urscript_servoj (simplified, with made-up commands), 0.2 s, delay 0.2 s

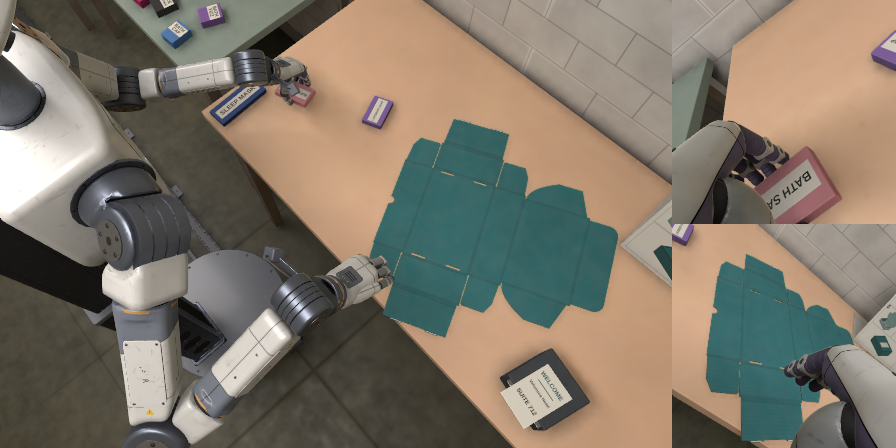R joints -44 29 51 144 57 -77 -1, 277 -408 1021, 0 0 -100, 100 0 0, 96, tips 15 -12 123, 21 106 124, 4 106 125, -13 107 122, -28 104 102. L joints 20 17 -41 99 -4 -81 56, 539 118 862, 0 0 -100, -97 -25 0, 54, tips 16 -19 124, 21 -92 128, 4 -83 126, -13 -84 122, -28 -87 109. Torso joints 812. Camera 140 -618 1933, 20 33 -92, 75 -66 -7
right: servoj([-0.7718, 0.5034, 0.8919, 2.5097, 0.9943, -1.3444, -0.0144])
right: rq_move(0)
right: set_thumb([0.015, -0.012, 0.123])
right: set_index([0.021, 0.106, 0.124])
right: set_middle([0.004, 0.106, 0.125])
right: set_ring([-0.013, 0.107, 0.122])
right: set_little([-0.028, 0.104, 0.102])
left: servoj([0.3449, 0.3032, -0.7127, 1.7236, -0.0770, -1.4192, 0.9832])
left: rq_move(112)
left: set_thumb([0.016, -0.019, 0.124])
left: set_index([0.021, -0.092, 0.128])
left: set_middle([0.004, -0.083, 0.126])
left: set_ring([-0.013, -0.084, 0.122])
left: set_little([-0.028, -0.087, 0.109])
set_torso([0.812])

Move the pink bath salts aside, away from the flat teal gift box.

left: servoj([0.5424, 0.4288, -0.6864, 1.4415, 0.3090, -1.0887, 0.5889])
left: rq_move(153)
left: set_thumb([0.016, -0.030, 0.122])
left: set_middle([0.004, -0.072, 0.124])
left: set_ring([-0.012, -0.084, 0.122])
left: set_little([-0.027, -0.088, 0.109])
